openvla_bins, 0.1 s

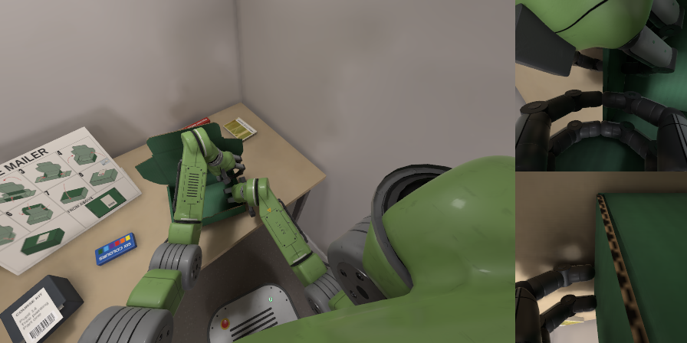R -81 80 816, -34 8 94, -90 28 -35, 9, tips 18 -13 126, 18 12 126, -18 12 126, -18 -12 126. L -89 5 781, 31 32 89, -88 46 15, 0, tips 19 7 129, 18 -5 130, -18 -6 130, -18 6 130. Base. Camera 718, 0 -59 -81

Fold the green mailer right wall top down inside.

128 128 128 128 128 128 0 128 128 128 128 128 128 128 128 128 128 128 128 128 131 131 128 128 128 0 128 124 125 128 134 124 128 133 124 128 123 124 128 128 128
